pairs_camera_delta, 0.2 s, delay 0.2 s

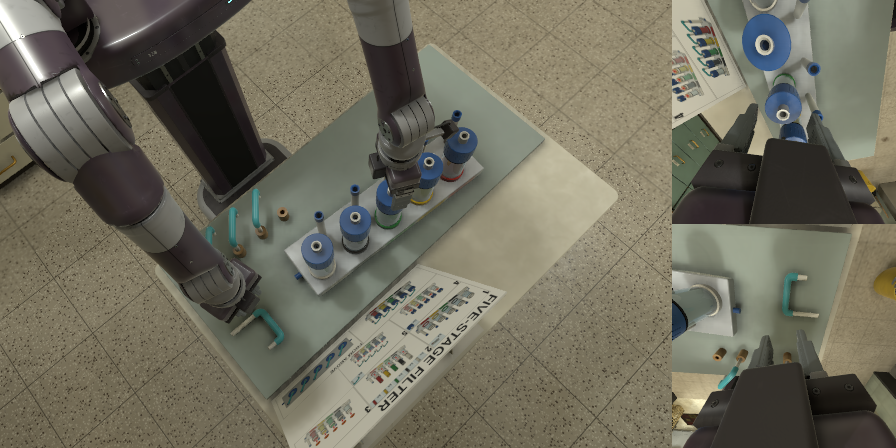R -168 141 876, 7 31 95, -55 81 -22, 36. L 105 -73 864, 3 33 94, -25 -91 33, 72. Base. Camera 1854, -4 -32 -95

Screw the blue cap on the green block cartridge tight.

R: position x=-16 y=+25 z=+21 rotation rx=+2.2 ry=+12.9 rz=+40.7 grip=+1 | L: position x=+0 y=+0 z=+0 | base forward=+0 left=+0 turn_left=+0.0
